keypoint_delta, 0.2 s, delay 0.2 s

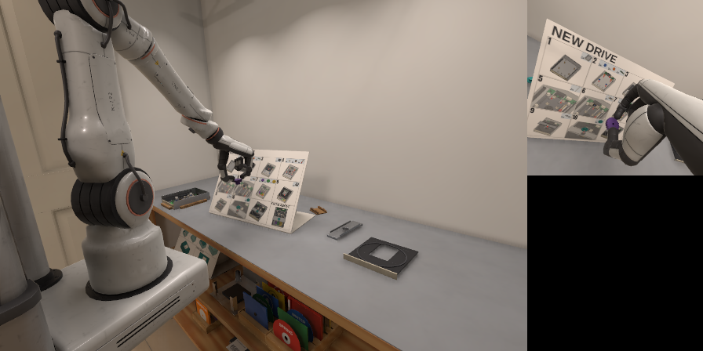R -111 250 981, 1 100 9, 85 -5 52, 12, tips 24 42 154, 25 86 157, 9 64 89, -15 60 80, -31 60 73. Base. Camera 419, -2 23 97, 100 7 0

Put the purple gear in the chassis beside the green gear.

R408508563506499505486501493t500505498i501494498m500499501r500500500l501500501 B500500500
